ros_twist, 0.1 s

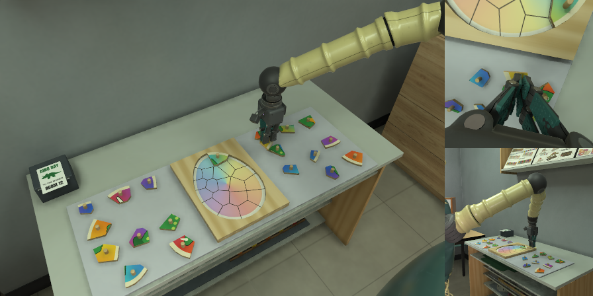R 724 -345 99, -1 -1 -100, 93 -36 -1, 4. Camera 215 369 944, 50 -48 -72, -71 -70 -2

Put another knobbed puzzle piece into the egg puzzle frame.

twist: {linear: {x: 0.056, y: 0.166, z: -0.003}, angular: {x: -0.04, y: 0.06, z: 1.83}}
gripper: {position: 0.001}
